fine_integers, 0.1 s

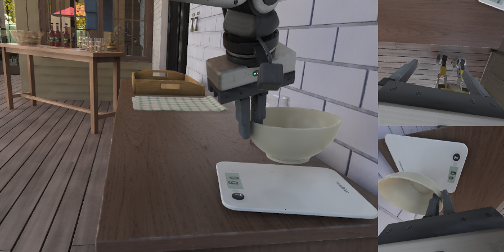R 620 26 108, 18 37 -91, -93 -25 -28, 10. L 345 210 253, 0 0 -100, 0 -100 0, 110. Camera 513 -442 232, 2 96 -26, 100 -1 6
62035,2559,10811,-22005,16126,1077,1039,34451,21049,25261,31410,-3,-5,11000

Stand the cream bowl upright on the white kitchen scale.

63429,980,9704,-21546,16471,786,0,34415,21049,25274,31412,-3,-3,11000
